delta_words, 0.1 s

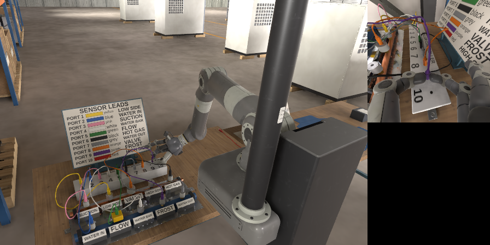R -136 808 1153, -82 53 -21, -24 0 97, 6, tips 0 -18 158, 30 95 176, 0 11 161, -30 93 177. Base. Camera 898, 1 45 89, 100 -3 0

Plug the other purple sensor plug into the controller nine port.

R left 4 down 5 near 1 tipaway 0 close 6t500509495i500500500m500485491r500500500
